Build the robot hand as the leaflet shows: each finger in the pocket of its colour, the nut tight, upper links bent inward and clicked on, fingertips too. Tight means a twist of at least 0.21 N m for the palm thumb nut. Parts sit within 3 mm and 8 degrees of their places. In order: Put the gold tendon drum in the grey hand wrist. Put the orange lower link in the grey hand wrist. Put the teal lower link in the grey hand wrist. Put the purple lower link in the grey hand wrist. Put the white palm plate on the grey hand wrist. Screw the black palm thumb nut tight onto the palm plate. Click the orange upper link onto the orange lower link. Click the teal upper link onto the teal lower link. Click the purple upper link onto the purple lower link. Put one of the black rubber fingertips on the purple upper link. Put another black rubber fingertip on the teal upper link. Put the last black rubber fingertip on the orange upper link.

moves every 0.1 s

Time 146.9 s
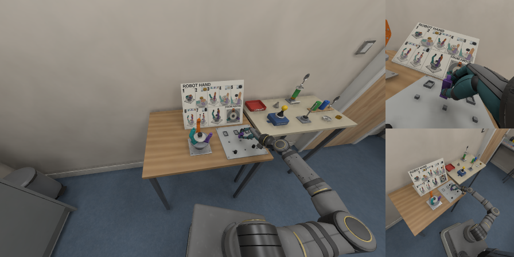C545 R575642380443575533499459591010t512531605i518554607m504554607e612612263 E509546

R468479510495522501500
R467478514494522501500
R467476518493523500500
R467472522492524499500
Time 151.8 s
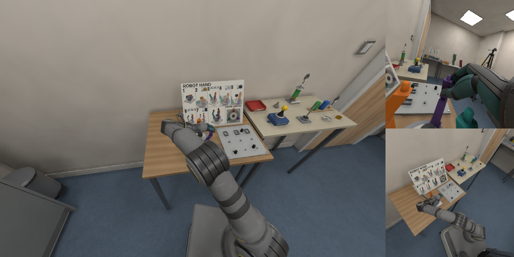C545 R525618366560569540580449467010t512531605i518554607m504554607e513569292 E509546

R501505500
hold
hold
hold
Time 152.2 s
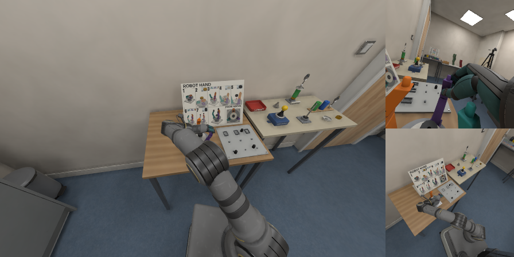C545 R525619366560569540580449467010t512531605i518554607m504554607e513569292 E509546

Rt500501500
R501501500t501501499
R501502500501499501500t501502499
Rt502506498
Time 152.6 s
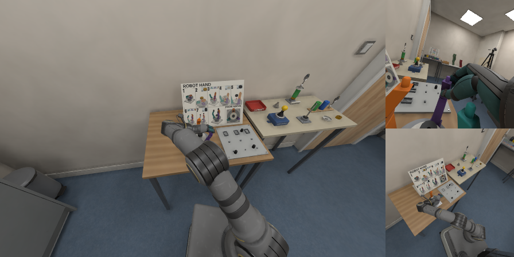C545 R525619366560569540580450467012t513528605i518552607m504552607e513569293 E509546

Rt501510497
Rt501513496
Rt501515495
hold
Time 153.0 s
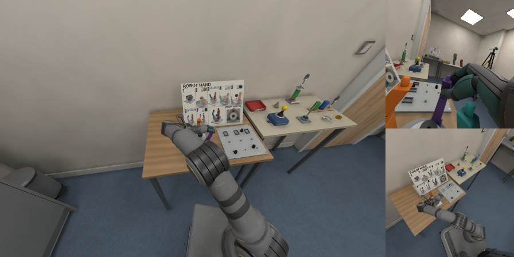C545 R525619366560569541580450467011t513530605i518553607m504553607e513569292 E509546

Rt499502500
Rt501515495i499488496m500486493
Rt501517494m500485492
Rm500486493
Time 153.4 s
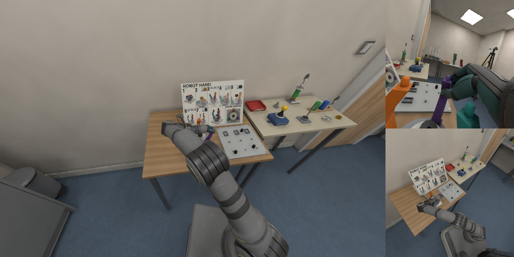C545 R525619366560569541580450467010t513530605i518552607m503552606e513569292 E509546

Ri499490497
hold
hold
Rt500518494
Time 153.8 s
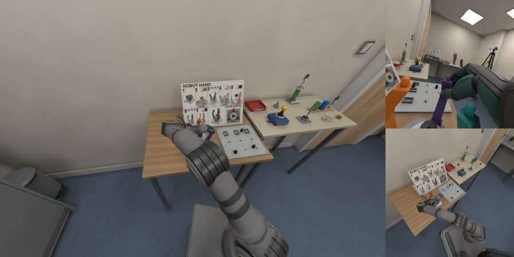C545 R525619366560569541580450467010t513530605i518552607m502551606e513569292 E509546

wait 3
R501503500500499502500
R502505500500498503500
R502506500501498504500
R502507500501498504500
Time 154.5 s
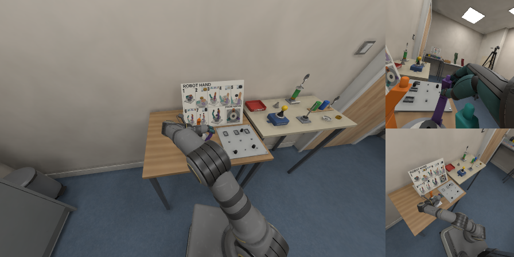C545 R526619366558570542582452468010t513530605i518553607m502551606e513568292 E509546

R503508500501498505500
R503508500501499506500
R503507500501500506500
R503506500501500505500
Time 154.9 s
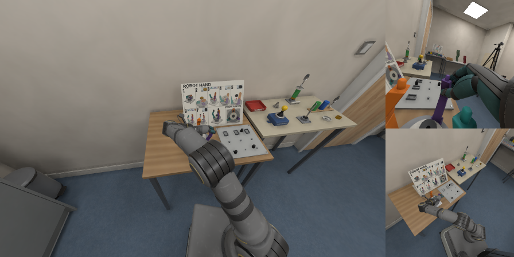C545 R526620366554572545584457468010t514530605i518553607m502551605e515566291 E509546

hold
hold
R502507501
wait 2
R501503501498501498500
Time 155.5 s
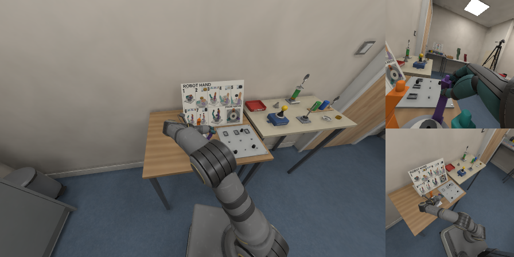C545 R526620366552572546585459468010t514530605i518552607m503551605e515565290 E509546

R500500502497502495500
R499497502496503493500
R498495502496503492500
R498495501
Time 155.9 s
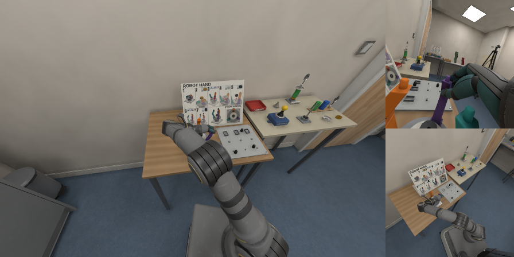C545 R526619366558570541582452468010t513529605i518552607m502551605e514568292 E509546

hold
R500496500500501499500
R500496500
hold
